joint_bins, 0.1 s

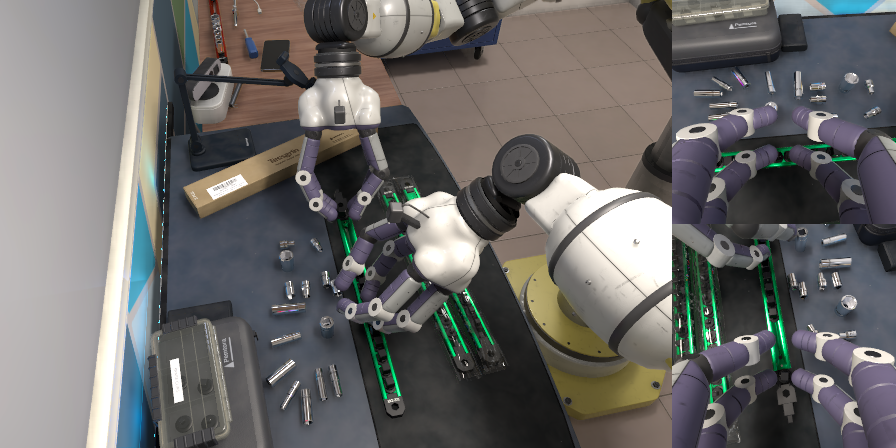R joints 59 -5 -49 72 -117 89 -128, 722 239 59, -6 53 -85, 99 11 0, 20, tips 29 -23 234, 29 23 234, -29 23 234, -29 -23 234. L joints 65 69 -78 134 -145 78 -11, 677 449 66, 66 12 -75, 17 -99 0, 18, tips 29 22 234, 29 -21 234, -29 -21 234, -29 20 234. Torso joints 560. Camera 664 918 784, 7 -66 -75, -100 -8 -2

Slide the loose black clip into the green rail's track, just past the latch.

128 128 128 128 128 128 128 29 128 128 128 128 128 128 128 128 128 128 128 128 128 128 128 128 128 128 128 23 128 128 128 128 128 128 128 127 128 128 128 128 128
